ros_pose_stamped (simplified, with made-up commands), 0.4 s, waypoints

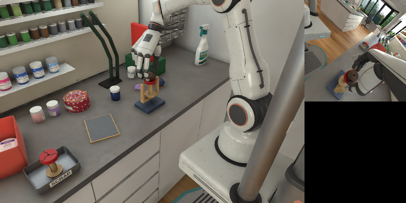R 554 10 186, 0 -1 -100, -32 95 -1, 55, tips 21 28 176, 33 104 178, 9 104 178, -14 57 94, -30 56 85. Base. Camera -167 607 687, 62 -53 -58, -64 -76 0
pose: {position: {x: 0.5543, y: 0.0096, z: 0.1855}, orientation: {x: 0.160, y: -0.987, z: 0.005, w: 0.002}}
gripper: {position: 0.0546}
thumb: {thumb_x: 0.0210, thumb_y: 0.0282, thumb_z: 0.1764}
index: {index_x: 0.0334, index_y: 0.1044, index_z: 0.1778}
middle: {middle_x: 0.0086, middle_y: 0.1038, middle_z: 0.1777}
ring: {ring_x: -0.0138, ring_y: 0.0569, ring_z: 0.0937}
little: {little_x: -0.0301, little_y: 0.0557, little_z: 0.0847}
base: {forward: 0.0000, left: 0.0000, turn_left: 0.000}

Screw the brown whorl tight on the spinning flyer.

pose: {position: {x: 0.5543, y: 0.0095, z: 0.1855}, orientation: {x: 0.160, y: -0.987, z: 0.005, w: 0.002}}
gripper: {position: 0.0353}
thumb: {thumb_x: 0.0221, thumb_y: 0.0448, thumb_z: 0.1745}
index: {index_x: 0.0334, index_y: 0.0954, index_z: 0.1769}
middle: {middle_x: 0.0086, middle_y: 0.0948, middle_z: 0.1767}
ring: {ring_x: -0.0138, ring_y: 0.0579, ring_z: 0.0907}
little: {little_x: -0.0302, little_y: 0.0557, little_z: 0.0817}
